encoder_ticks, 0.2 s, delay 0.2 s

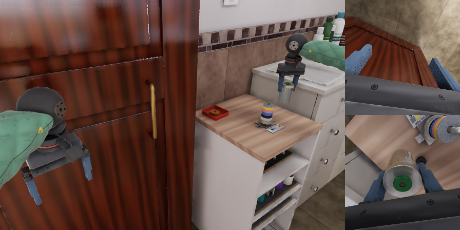R joints 124 76 -112 86 -82 101 -139, 714 -711 157, 0 1 -100, 52 85 0, 57. L joints 112 55 -97 103 -76 97 -131, 751 313 171, 0 0 -100, 0 100 0, 110. Torso joints 442. Base. Camera 244 397 596, 67 -57 -47, -65 -76 -1
3460,2909,768,3032,1110,3194,471,57,3317,2671,944,3225,1186,3154,556,110,442,0,0,2048

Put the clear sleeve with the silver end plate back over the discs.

3491,2864,775,3066,1151,3221,479,54,3317,2671,944,3225,1187,3154,556,110,442,0,0,2048
